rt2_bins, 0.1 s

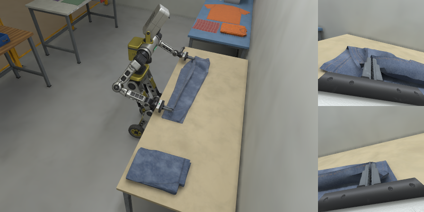R 395 -402 860, 100 -1 -9, -1 -100 0, 5. L 422 432 861, 100 -1 -9, -1 -100 0, 3. Base. Camera 630 -1663 2205, -18 67 -72, 95 30 4

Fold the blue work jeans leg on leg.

0 126 129 126 129 132 126 250 126 128 127 128 131 129 255 128 128 128
